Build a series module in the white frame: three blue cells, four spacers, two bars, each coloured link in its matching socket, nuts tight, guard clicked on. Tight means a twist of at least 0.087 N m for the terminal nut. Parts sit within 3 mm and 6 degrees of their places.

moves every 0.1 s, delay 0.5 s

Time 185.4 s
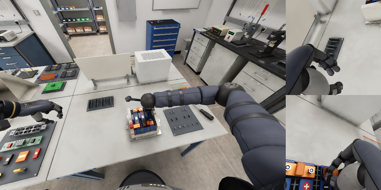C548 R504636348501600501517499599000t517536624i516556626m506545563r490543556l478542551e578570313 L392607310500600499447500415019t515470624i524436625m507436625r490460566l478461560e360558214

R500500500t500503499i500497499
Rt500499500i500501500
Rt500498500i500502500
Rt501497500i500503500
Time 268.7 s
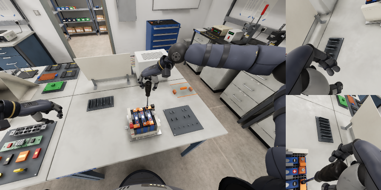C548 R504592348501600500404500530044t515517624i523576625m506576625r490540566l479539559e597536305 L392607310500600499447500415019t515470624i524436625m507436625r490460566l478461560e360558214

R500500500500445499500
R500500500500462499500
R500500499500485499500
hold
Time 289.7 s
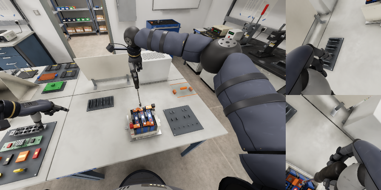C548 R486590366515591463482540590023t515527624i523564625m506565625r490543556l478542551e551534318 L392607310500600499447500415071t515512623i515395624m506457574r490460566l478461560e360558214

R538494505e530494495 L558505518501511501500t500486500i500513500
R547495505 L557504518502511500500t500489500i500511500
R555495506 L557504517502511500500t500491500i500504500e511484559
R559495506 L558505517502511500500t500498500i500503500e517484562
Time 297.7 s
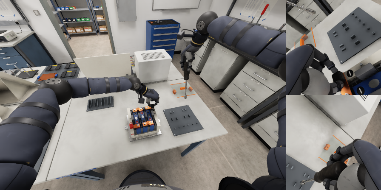C548 R559580374515591463482540590023t515527624i524564625m506565625r490543556l478542551e599533303 L513634350503600501402503479007t517468624i518438625m506455563r490457556l478458551e421563311

hold
L499501501t501484495i501515495
L500500500t499500500i500501500
Lt500502500i500499500
L500499500t500502500i500498500
L499493500t500503500i500497500
R497500499 L498486499t500507500i500494500m500501503r500501502l500501501
R486501498 L493483497500499500500t499506500i499494500m500501506r500504504l501503503
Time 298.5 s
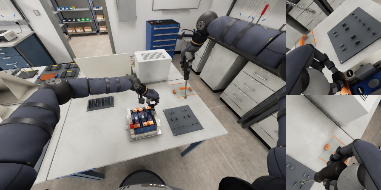C548 R559580374515592463482540590023t515527624i524564625m506565625r490543556l478542551e599533303 L513634351503600501402503479007t517469624i517437625m506455563r490457556l478458551e421563311

R473503497500499500500 L484482494500497500500t499503500i498497500m500500506r500501505l501502505
R458506495499498500500 L467483489500494500500m500500506r500501503e467477491
R446508494499498501500 L452486484500491500500t499500500m500500506r500499504l500500502
R441507493500498501500e472498515 L444489481500490500500m500501504l500500502
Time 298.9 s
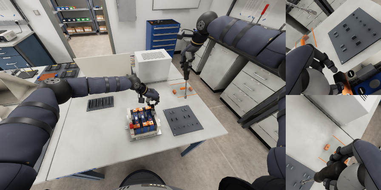C548 R559580374515591463482540590023t515527624i524564625m506565625r490543556l478542551e599533303 L513632350503600501402503479013t517472625i517434625m506455563r490457556l478458551e421562311

R441506492500498501500e469495514 L442490479499490500500m500500502r500499503
R442505492500497501500 L443490479499489501500m500500501r500500502l500500502
R443504493499497501500 L444491480499489501500
R443503493499498501500 L444491480499489501500r500501501l501500502
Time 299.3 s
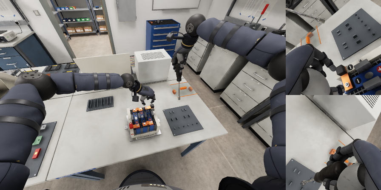C548 R545583373516591462480541589023t515527624i524564625m506565625r490543556l478542551e594533306 L502625347502600501404503473019t516477625i516430625m506456570r490459561l479461556e411555309

R443502493500498501500e458499510 L443491480499489501500r500501501e458494453
R445502494500498501500e459499507 L442491480499490501500e463496448
R450503494500498501500e461502505 L443491480499490501500r500501501e466500444
R462508495500498501500e469505503 L443491480499489501500e470504441
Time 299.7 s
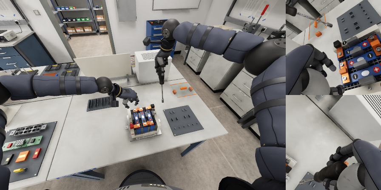C548 R520585370516591463476540588023t515527624i524564625m506565625r490543556l478542551e581533312 L478621338502600502410503457019t515477625i516430625m506457574r490458564l478461558e390547297

R476511496 L443491480499489501500e475506437
R489508498 L444491481499489501500e481509437
L445491481499490501500
L443491480499490501500
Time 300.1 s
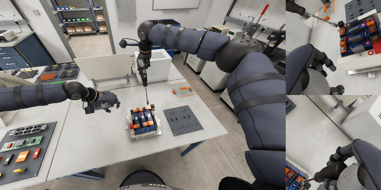C548 R495587367516591462472541587023t515527624i524564625m506565625r490543556l478542551e563533317 L452617330502600501418502443019t515477625i516430625m506457574r490459565l479461559e371546276

L443491480499489501500
L444491481499489501500
L447492483499491501500
L459493487499493500500
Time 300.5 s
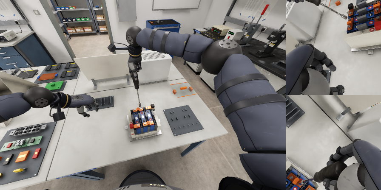C548 R485590366516591462471541587023t515527624i524564625m506565625r490543556l478542551e552535318 L427612321501600501429502430019t515477625i516430625m506457574r490460566l479461559e359548248

L472495491499495500500e504508480
L486498496e502506490
L496499500500499501500e501504499
Le500500501
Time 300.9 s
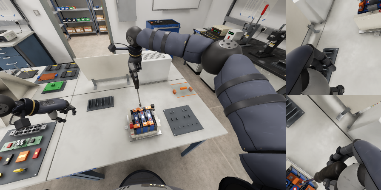C548 R486590366516591462471541587023t515527624i524564625m506565625r490543556l478542551e553535318 L403609313500600501441501419019t515477625i516430625m506457574r490460566l479461559e358555223

hold
R501500500
R502500500500503500500
R504500501500507499500
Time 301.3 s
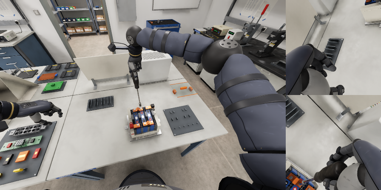C548 R486590366516591463471541587023t515527624i524564625m506565625r490543556l478542551e553535318 L392607309501600500446501416019t515477625i516430625m506457574r490460566l479461559e360558213

R505500501500509498500
R505501501500508498500
R504501501501508499500
R504500501501508499500
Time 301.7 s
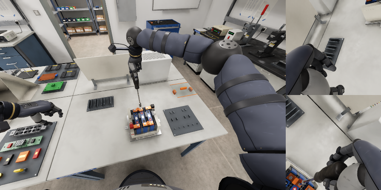C548 R486591366516591462472541587023t515527624i524564625m506565625r490543556l478542551e553535318 L392607309500600500447500415019t515477625i516430625m506457574r490460566l479461559e360559213

hold
hold
R500500500
hold
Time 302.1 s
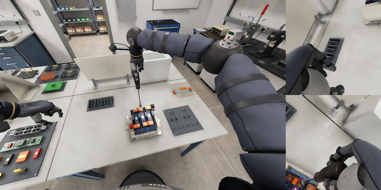C548 R488591367513591461483541590023t515527624i524564625m506565625r490543556l478542551e553535318 L392607309500600500447500415019t515477625i516430625m506457574r490460566l479461559e360559213

R500500499t502524492i499492498m499488495
R497502497500497499500
R495504495500495498500
R496505495
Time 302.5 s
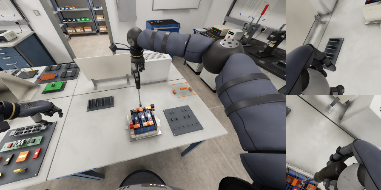C548 R488591367512591461489540591023t515527624i524564625m506565625r490543556l478542551e553534318 L392607309500600500447500415019t515477625i516430625m506457574r490460566l479461559e360559213

R499505497
R501504498
R501502499499500500500
R501501500498500500500
R500501500496500499500
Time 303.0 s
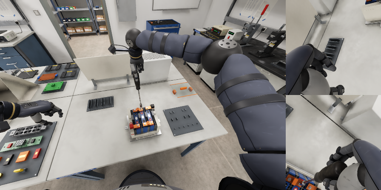C548 R487593366514591462486540590023t515527624i524564625m506565625r490543556l478542551e552535318 L392607309500600500447500415019t515477625i516430625m506457574r490460566l479461559e360559213

R499501500495500498500
R499500499495499498500
R503498492500499500500
R506494484508500503500
